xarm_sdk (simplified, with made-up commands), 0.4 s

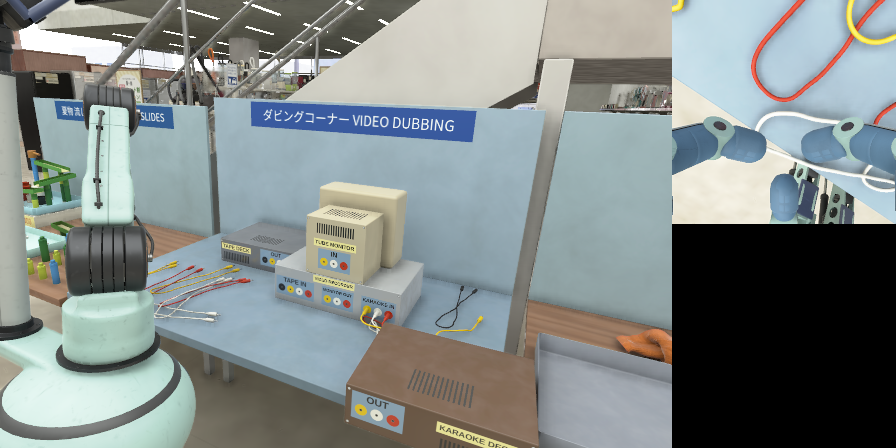R 287 401 70, 0 -1 -100, 16 -99 1, 25, tips 0 -21 132, 18 10 133, -18 11 132. Base. Camera -438 -634 622, 86 41 -29, 44 -90 4
arm.set_servo_cartesian([287.1, 401.3, 69.5, 179.2, 0.3, 9.3])
arm.set_gripper_position(151)
arm.move_thumb(0.0, -20.5, 132.4)
arm.move_index(17.5, 10.3, 132.9)
arm.move_middle(-18.2, 10.7, 132.3)
base.move(0.0, 0.0, 0.0)

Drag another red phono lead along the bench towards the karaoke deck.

arm.set_servo_cartesian([287.3, 400.5, 69.9, 179.2, 0.3, 9.3])
arm.move_thumb(0.0, -21.0, 133.3)
arm.move_index(17.6, 10.3, 132.3)
arm.move_middle(-17.5, 10.5, 132.4)
base.move(0.9, 23.8, 0.0)
